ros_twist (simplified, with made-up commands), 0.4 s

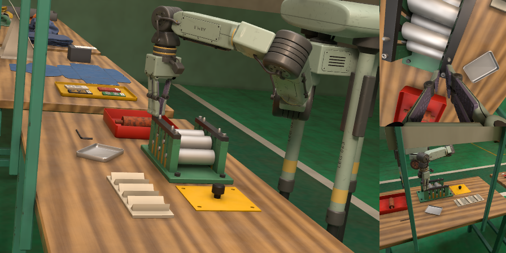R 624 -42 132, 0 0 -100, 97 25 0, 14. Base. Camera 1220 1562 474, -39 -90 -22, -92 37 13

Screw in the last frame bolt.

twist: {linear: {x: 0.000, y: 0.002, z: 0.000}, angular: {x: 0.00, y: 0.00, z: -1.32}}
gripper: {position: 0.007}
cmd_vel: {linear: {x: 0.000, y: 0.000}, angular: {z: 0.000}}
